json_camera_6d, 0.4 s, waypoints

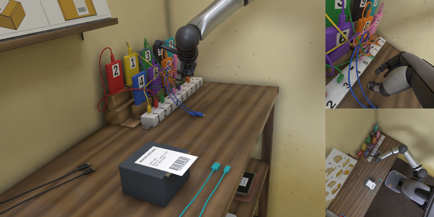R 60 -98 1020, -24 82 52, 45 -38 81, 11, tips 13 23 104, 13 56 106, 5 36 62, -8 34 56. Base. Camera 419, -8 -92 -38
{"arm": {"position": [0.060, -0.098, 1.020], "rotation": [-0.859, -0.432, 0.276, 0.451, -0.380, 0.808], "gripper": 0.011, "thumb": [0.013, 0.023, 0.104], "index": [0.013, 0.056, 0.106], "middle": [0.005, 0.036, 0.062], "ring": [-0.008, 0.034, 0.056]}, "base": [0.000, 0.000, 0.000]}

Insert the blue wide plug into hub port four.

{"arm": {"position": [0.099, -0.055, 1.005], "rotation": [-0.865, 0.049, 0.500, 0.449, -0.370, 0.813], "gripper": 0.011, "thumb": [0.013, 0.022, 0.104], "index": [0.013, 0.056, 0.106], "middle": [0.005, 0.036, 0.062], "ring": [-0.008, 0.034, 0.056]}, "base": [0.000, 0.000, 0.000]}
